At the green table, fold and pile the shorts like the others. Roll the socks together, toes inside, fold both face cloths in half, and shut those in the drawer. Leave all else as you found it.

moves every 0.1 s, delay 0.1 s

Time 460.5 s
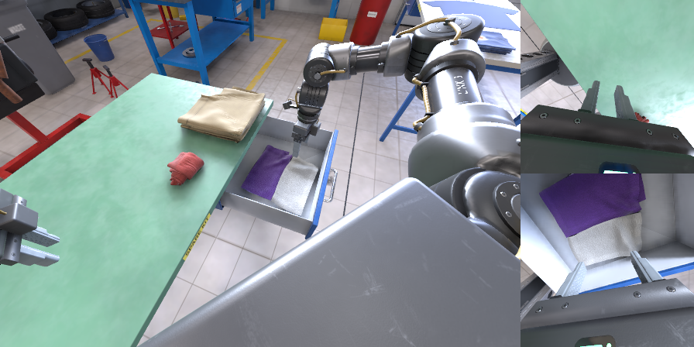C554 R538639380498600494552507585080e589547359 L407597276500600500450500587028e368501235 E470554

R499507496501514499492
R500509496501518499500
R500509496501518499496
R500509496501518499500
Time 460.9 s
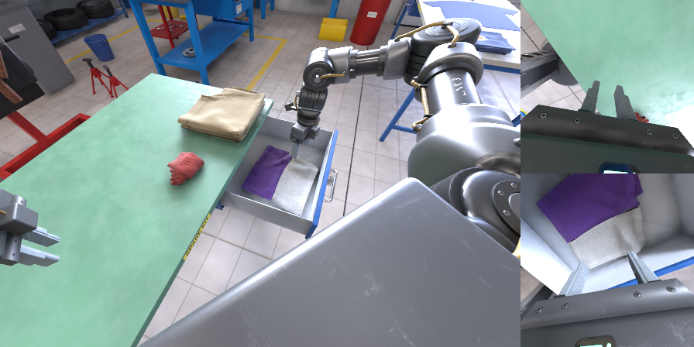C554 R538641379498600495565505576072e590549359 L407597276500600500450500587028e368501235 E470554

R499509496501518499497
R499509496501518499500
R500509496500518500496
R500509496501518500500e500503500 Le500500500
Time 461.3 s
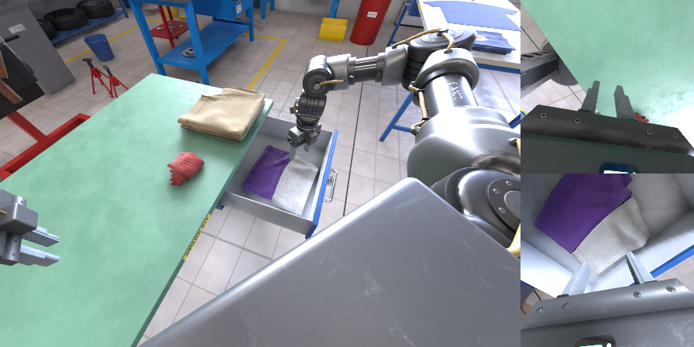C554 R537645377498600497584503554061e590552359 L407597276500600500450500587028e368501235 E470554

R500509496501518499496
R499508496501518499500
R499509496501518499496
R500509496501518499500
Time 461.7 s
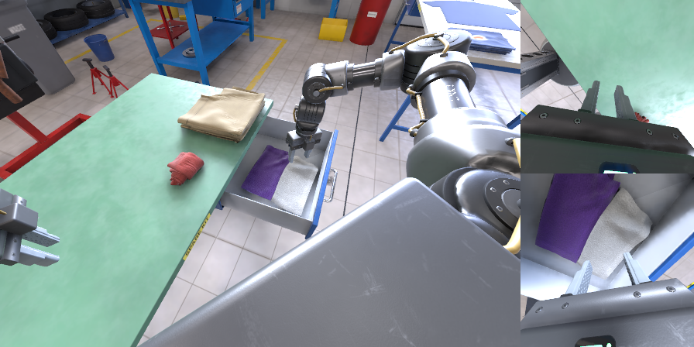C554 R537649375498600498595502530053e590554359 L407597276500600500450500587028e368501235 E470554

R500509496501518499497
R500508496500518499500
R500511496500518499500
R500522495501517499500
